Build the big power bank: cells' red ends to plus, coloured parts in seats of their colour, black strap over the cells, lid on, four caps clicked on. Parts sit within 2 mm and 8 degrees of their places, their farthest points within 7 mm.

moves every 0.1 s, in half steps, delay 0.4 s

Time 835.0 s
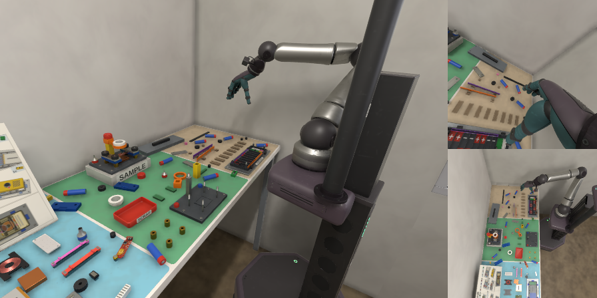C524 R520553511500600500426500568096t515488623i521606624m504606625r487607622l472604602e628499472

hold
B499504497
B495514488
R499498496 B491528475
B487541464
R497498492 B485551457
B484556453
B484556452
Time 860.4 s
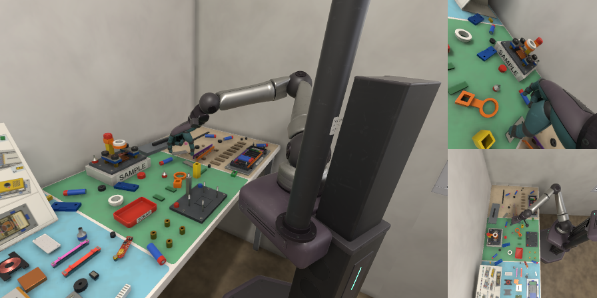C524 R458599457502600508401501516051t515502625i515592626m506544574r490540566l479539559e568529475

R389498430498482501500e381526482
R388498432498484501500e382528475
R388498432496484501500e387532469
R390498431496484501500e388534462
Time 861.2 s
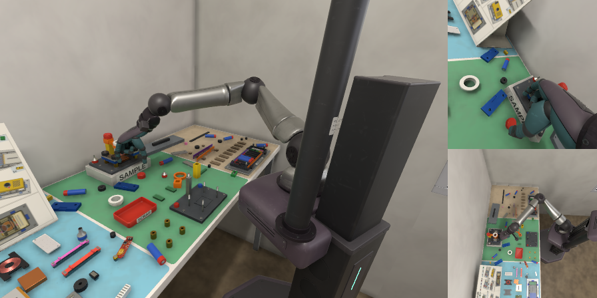C524 R417599433501600504400501495051t515502625i515592626m506544574r490540566l479539559e526537469

R393518435496484501500e402552423
R407536442496486501500e413558425
R426550455499486503500
R453552470499490503500
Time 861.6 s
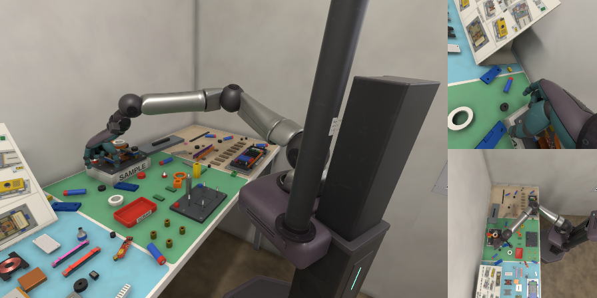C524 R397599421501600502401501485051t515502625i515592626m506544574r490540566l479539559e506544459

R477544485499492503500
R494526494
hold
hold
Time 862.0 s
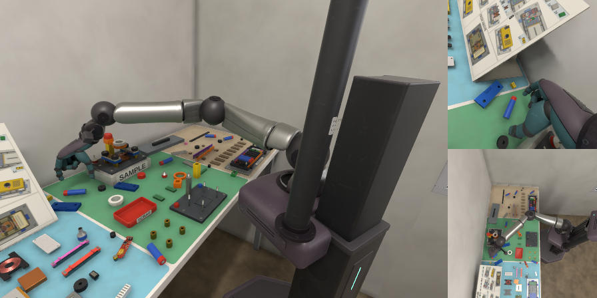C524 R382607412501600500403501476051t515502625i515592626m506544574r490540566l479539559e493554447

hold
R503498501
hold
R503506501
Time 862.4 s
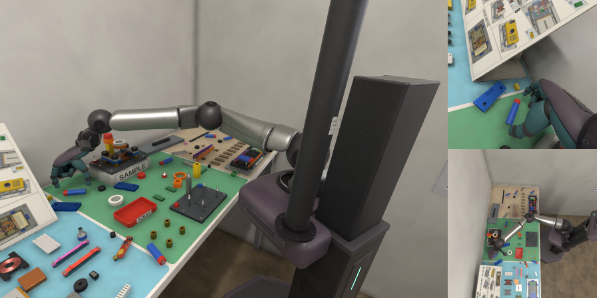C524 R381611411500600500403500475051t515502625i515592626m506544574r490540566l479539559e492556446

R504518499
R504530499500502500500
R504532499
R504524501
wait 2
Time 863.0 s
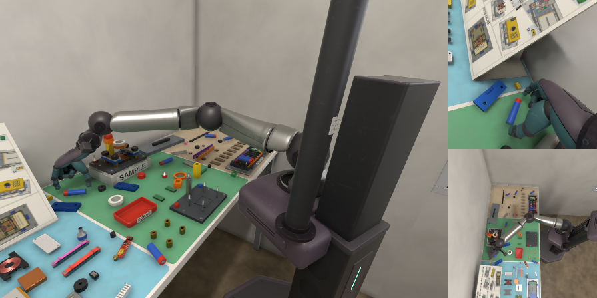C524 R381614411500600500403500475051t515502625i515592626m506544574r490540566l479539559e492557446

R502498499
hold
hold
hold
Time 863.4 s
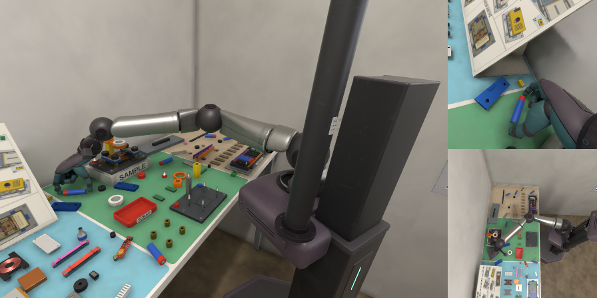C524 R381617412500600500403500476051t515502625i515592626m506544574r490540566l479539559e493558446

hold
R504496501
hold
hold
R504498499
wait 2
Rt500504500i500495500
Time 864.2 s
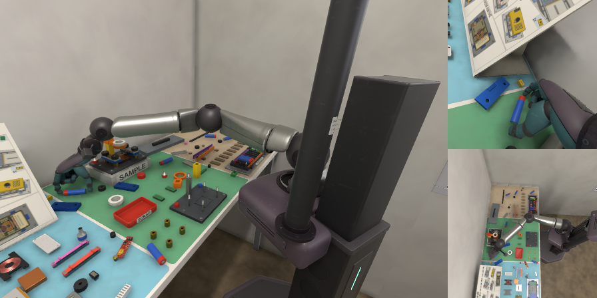C524 R382617412500600500403500475051t515502625i515592626m506544574r490540566l479539559e493558446

Rt500510500i500489500
Rt500510500i500489500
Rt500499500i500501500
Rt500502500i501497500m500500499r500500499l500500499
Rt500507500i501492500m500500497r500500497l500500497
R502494499t500511500i501489500
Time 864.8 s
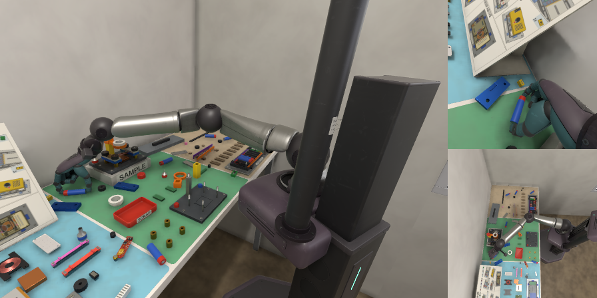C524 R382617411500600500403500476042t515508625i515585626m506544574r490540566l479539559e493558447

R502480499m500500497r500500497l501500497
R504462501500502500500t501512499i501490499m500500497r500500497e502486499
R515436505500506500500t501511499m500500497l501501498e510472509
R529418511500510500500i500489499m500500497r500500497l500500498e523458522
R555412523500512500500m500500497l500500498
